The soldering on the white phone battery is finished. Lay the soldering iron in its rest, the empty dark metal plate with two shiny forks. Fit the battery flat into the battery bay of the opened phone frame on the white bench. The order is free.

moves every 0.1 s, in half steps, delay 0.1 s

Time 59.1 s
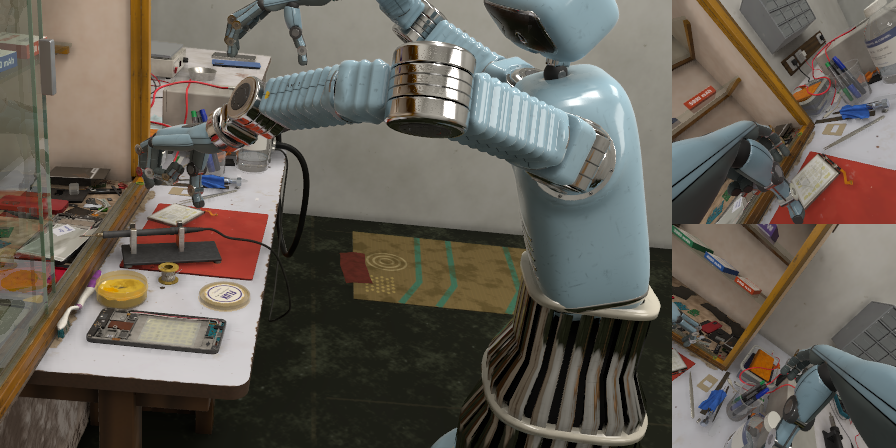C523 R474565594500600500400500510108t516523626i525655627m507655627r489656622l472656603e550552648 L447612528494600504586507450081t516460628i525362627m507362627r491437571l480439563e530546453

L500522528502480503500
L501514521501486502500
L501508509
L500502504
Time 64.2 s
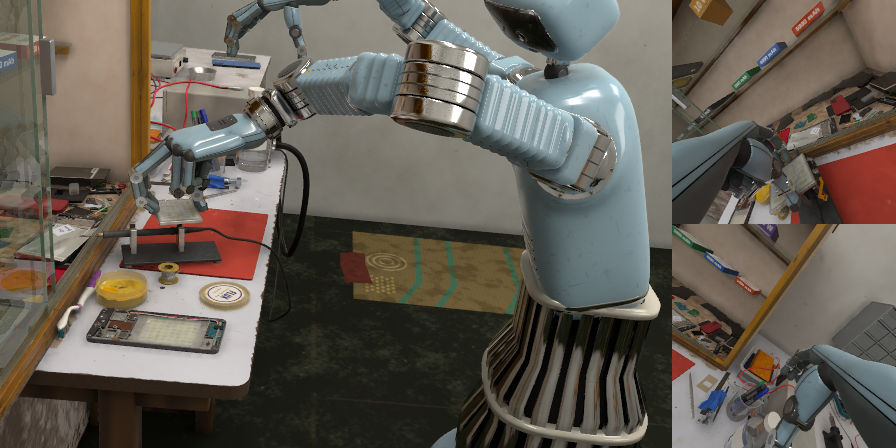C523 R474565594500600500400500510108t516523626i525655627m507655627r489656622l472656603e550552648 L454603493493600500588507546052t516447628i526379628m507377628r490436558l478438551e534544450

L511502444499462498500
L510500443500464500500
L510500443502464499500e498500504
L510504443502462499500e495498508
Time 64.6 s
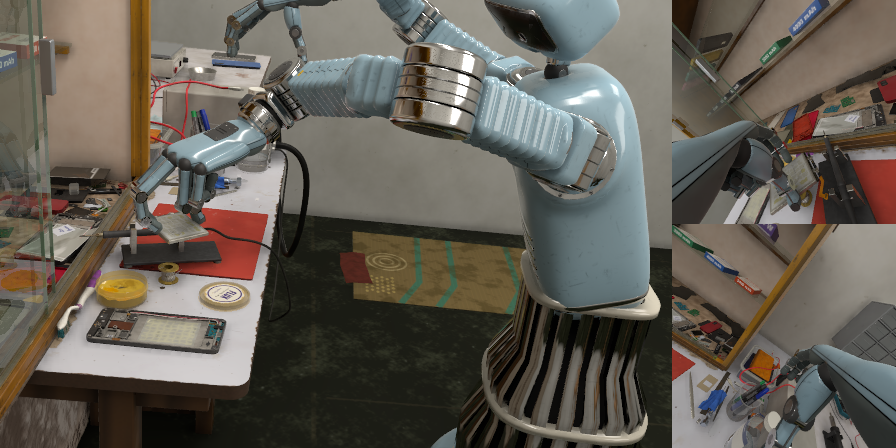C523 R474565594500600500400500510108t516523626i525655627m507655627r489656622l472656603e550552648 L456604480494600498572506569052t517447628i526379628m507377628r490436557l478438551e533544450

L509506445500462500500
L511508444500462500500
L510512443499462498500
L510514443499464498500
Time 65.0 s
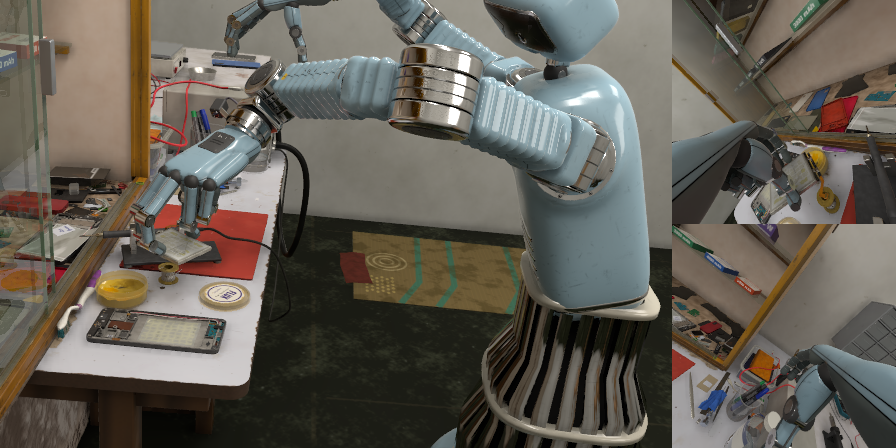C523 R474565594500600500400500510108t516523626i525655627m507655627r489656622l472656603e550552648 L458606468495600497549505587052t517447628i526379628m507377628r490436557l478438551e532546451

L510518443500464500500
L510520443500462500500
L510522443500464500500e488514507
L510524447500466500500e490512506
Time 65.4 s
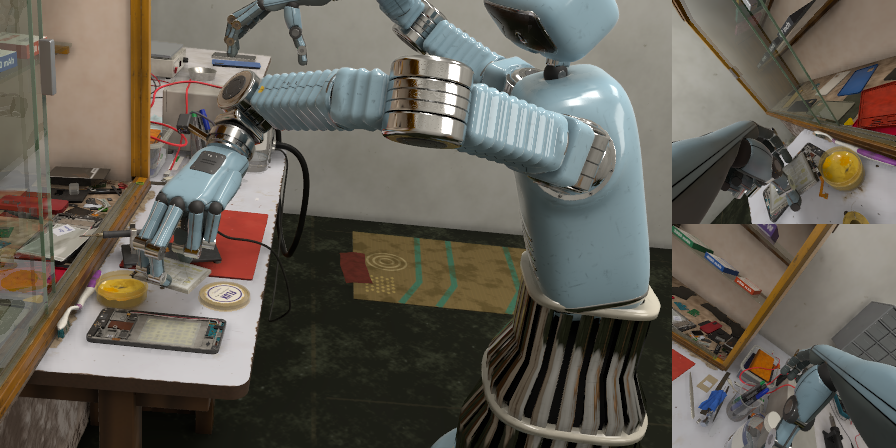C523 R474565594500600500400500510108t516523626i525655627m507655627r489656622l472656603e550552648 L460610455496600497522504597052t517447628i526379628m507377628r490436557l478438551e530549451

L511528452501468502500e490516506
L507528461501474502500
L505524474500484500500
L502516487500492500500
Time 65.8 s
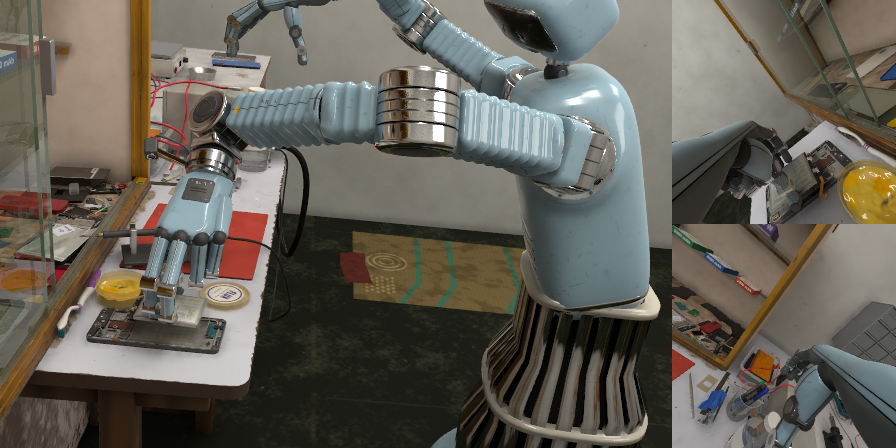C523 R474565594500600500400500510108t516523626i525655627m507655627r489656622l472656603e550552648 L462616445496600497501503600052t517447628i526379628m507377628r490436557l478438551e528552452

hold
L501498502498500501500t499495500
hold
hold
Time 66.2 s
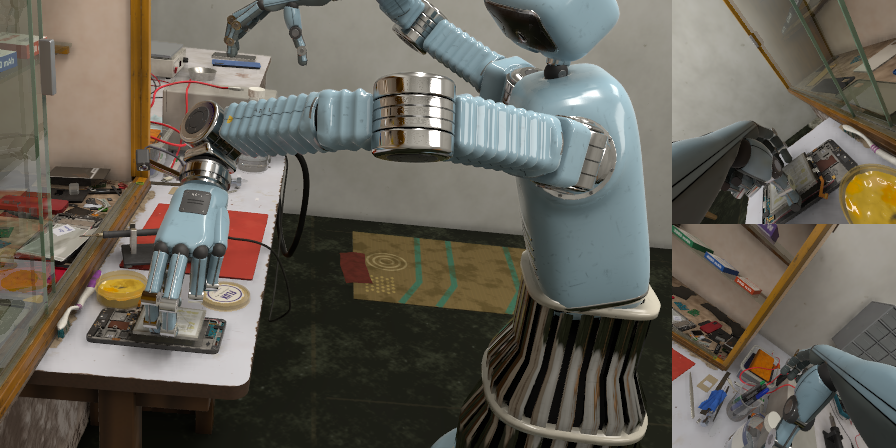C523 R474565594500600500400500510108t516523626i525655627m507655627r489656622l472656603e550552648 L462618445496600496499504600052t516447628i526379628m507377628r490436557l478438551e528553453

L502500499
L502504499499500498500
L502506499
L503506501
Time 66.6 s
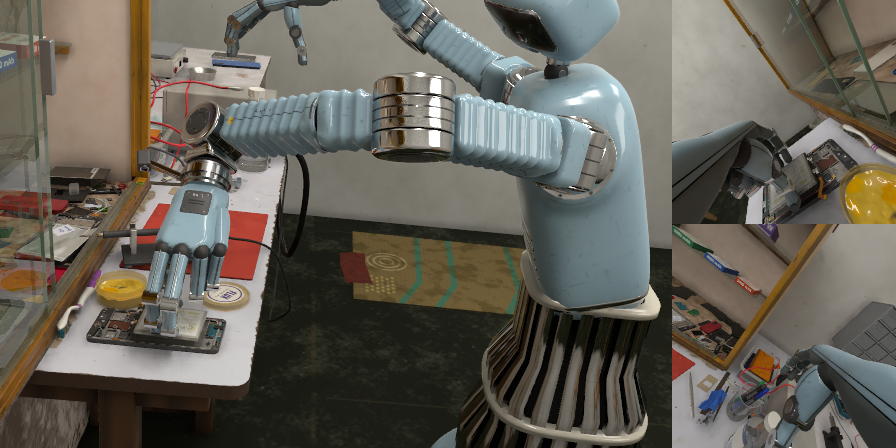C523 R474565594500600500400500510108t516523626i525655627m507655627r489656622l472656603e550552648 L462618444497600496499504600052t516447628i525379628m507377628r490436557l478438551e528553453

L503506501500502500500
L502506499
L502504499
hold
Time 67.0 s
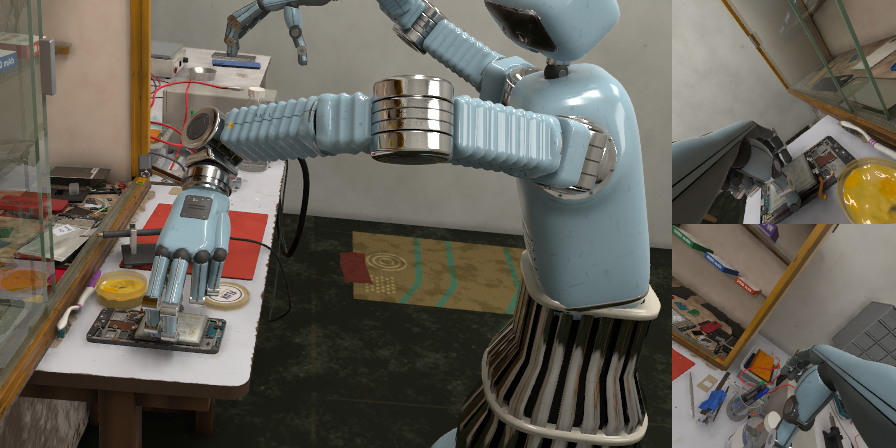C523 R474565594500600500400500510108t516523626i525655627m507655627r489656622l472656603e550552648 L462620444497600495500505600052t516447628i525379628m507377628r490436557l478438551e528554452

L503500501499500498500
L504500500
hold
hold
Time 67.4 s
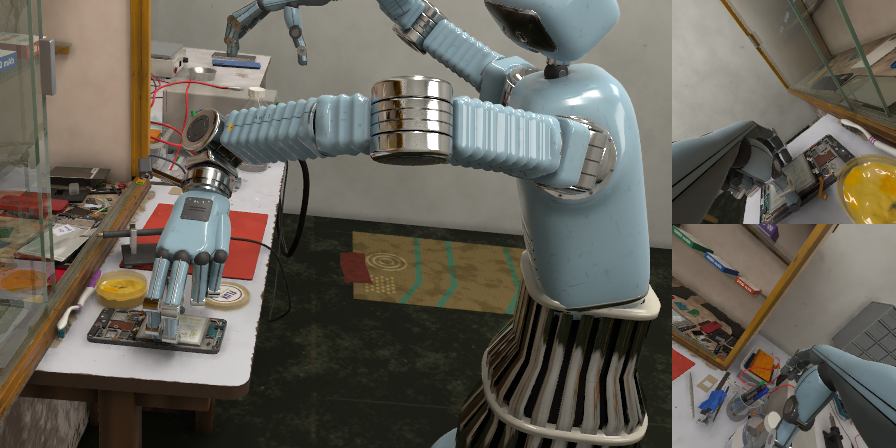C523 R474565594500600500400500510108t516523626i525655627m507655627r489656622l472656603e550552648 L463620444498600495500505600052t516447628i525379628m507377628r490436557l478438551e528554452

hold
Lt501497500i500504499m500502499
Lt500499500i500501500m500501500
Lt500502500i500498500m500498500
Lt500503500i500497500m500497500
hold
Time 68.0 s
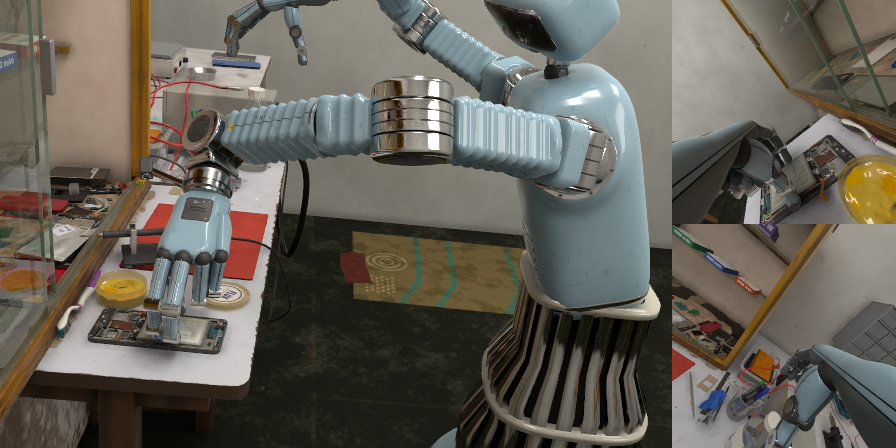C523 R474565594500600500400500510108t516523626i525655627m507655627r489656622l472656603e550552648 L463620444498600495500505600055t516448628i526378628m507375628r490436557l478438551e528554452

hold
L500496500
L500486500
L503470501i500499500r500500501l500500501
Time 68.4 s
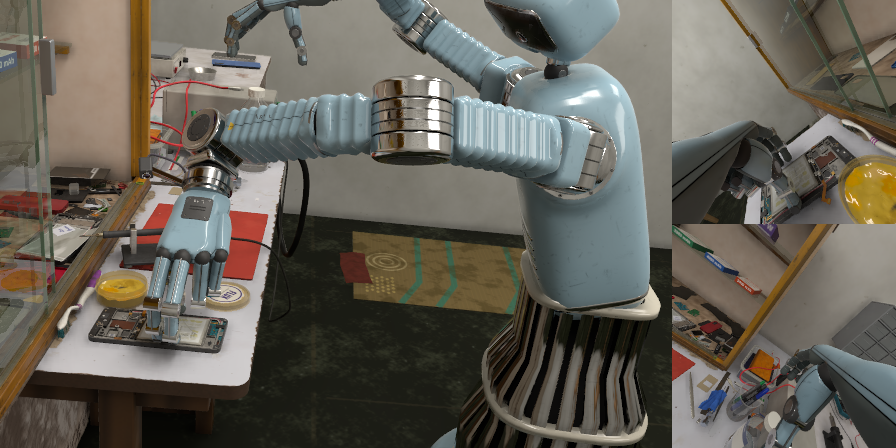C523 R474565594500600500400500510108t516523626i525655627m507655627r489656622l472656603e550552648 L463619444498600495500505600057t516449628i526376627m507374627r490436557l478438551e528554452

L509454499t500499500i500498500r500500502l500500502
L520442498i500498500r501501508l501502507
L539434495r500501506l501501504e532468476
L555434495r500501508l501501507e543462470
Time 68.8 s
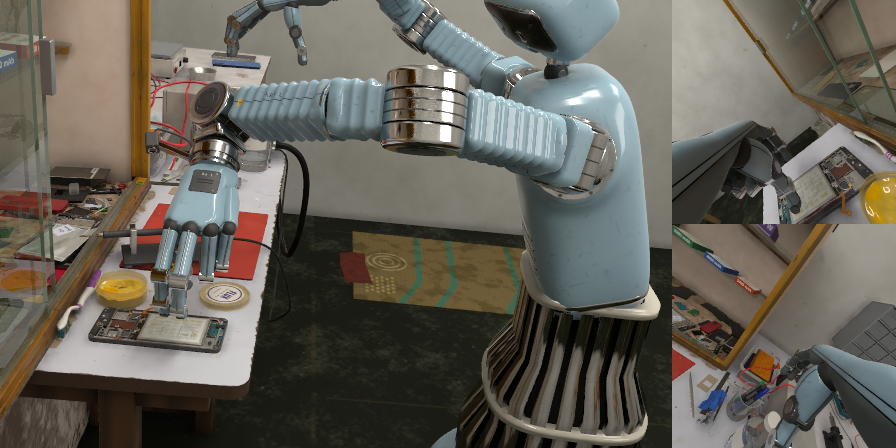C523 R474565594500600500400500510108t516523626i525655627m507655627r489656622l472656603e550552648 L467607444497600495500505600058t516449628i526374627m507374627r491437564l478439556e533548449

L564444494r500500506l501500505e548466467
L564456494r500500506l502500505e545468473
L548472495e535472484
L530484496e521482492
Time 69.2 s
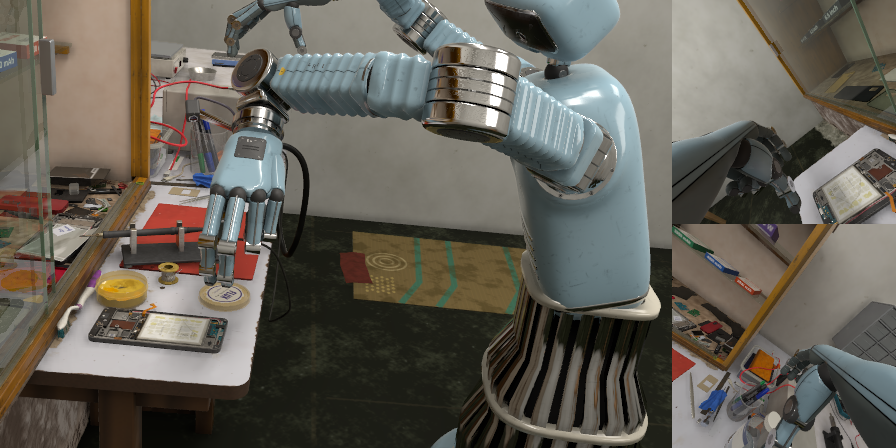C523 R474565594500600500400500510108t516523626i525655627m507655627r489656622l472656603e550552648 L480597443497600495500505600058t516448628i526374627m507374627r491437571l480439562e543541443

L515492498501498497500
hold
hold
hold
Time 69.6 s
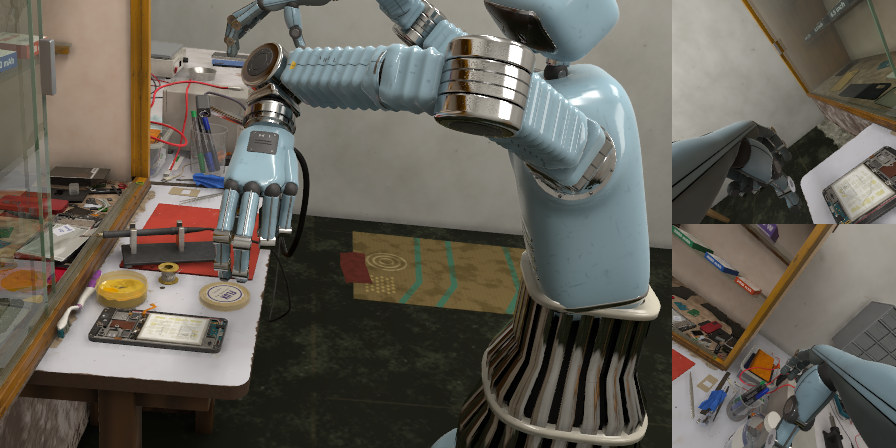C523 R474565594500600500400500510108t516523626i525655627m507655627r489656622l472656603e550552648 L482596442498600495499505600058t516448628i526374627m507374627r491437571l480439562e544540442

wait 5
L501500502
hold
hold
hold
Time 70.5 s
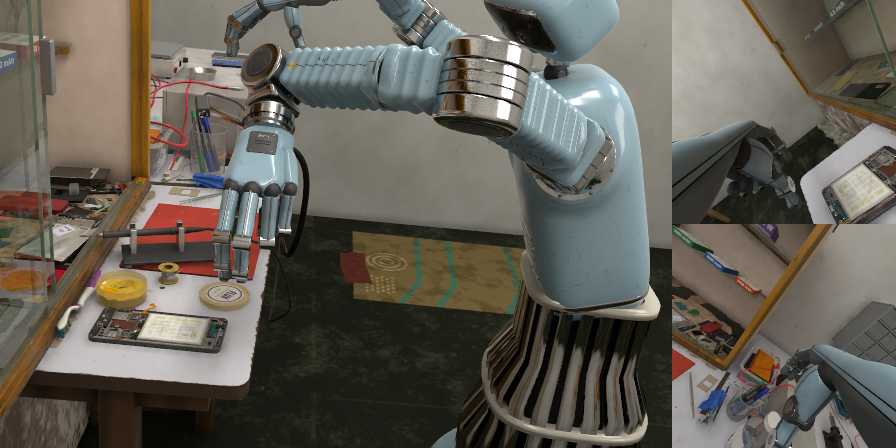C523 R474565594500600500400500510108t516523626i525655627m507655627r489656622l472656603e550552648 L482596443498600495499505600058t516448628i526374627m507374627r491437571l480439562e544540442

hold
hold
hold
hold
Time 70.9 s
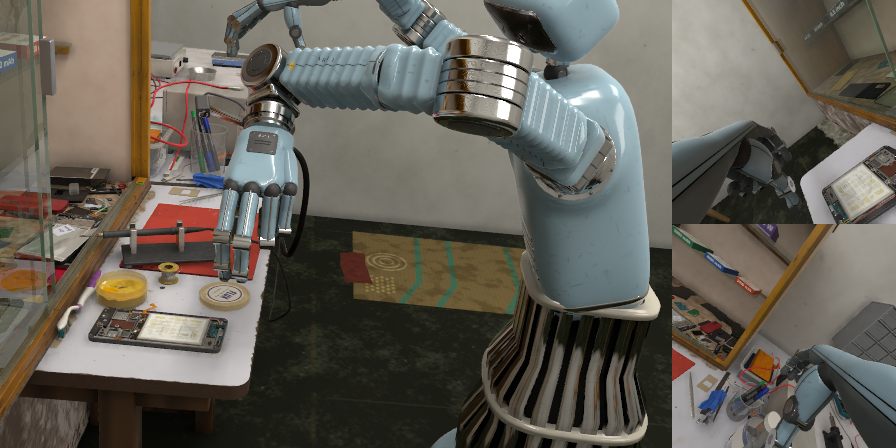C523 R474565594500600500400500510108t516523626i525655627m507655627r489656622l472656603e550552648 L482596443498600495499505600058t516448628i526374627m507374627r491437571l480439562e544540442

done
